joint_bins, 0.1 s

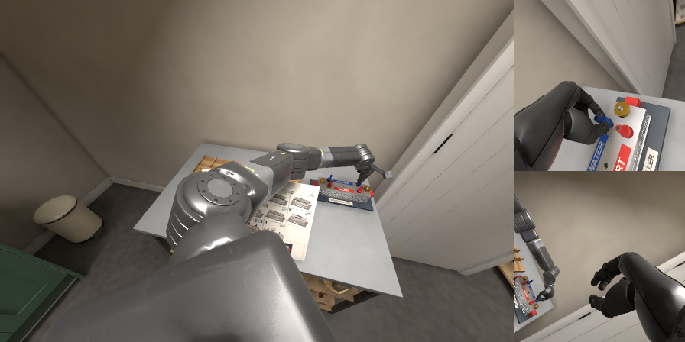R joints 100 43 -69 95 -53 46 133, 480 -29 582, 38 55 -74, -9 82 56, 14, tips 15 32 124, 24 61 126, 6 61 125, -10 40 66, -21 39 60. L joints 63 34 -67 43 53 -41 26, 678 383 109, 5 1 -100, -98 -18 -5, 0, tips 16 -36 124, 16 -58 125, 7 -44 63, -11 -43 56, -22 -42 51. Torso joints 366. Base. Head 67 44. Camera 26 77 701, 27 66 -70, 92 -39 -1

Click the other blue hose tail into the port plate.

128 128 128 128 128 128 128 37 128 128 128 128 128 128 128 128 128 128 128 128 128 128 128 128 128 128 127 128 129 128 0 128 128 128 128 128 128 128 128 128 128 128 128 128 128 128 128 128 128 128 128 128
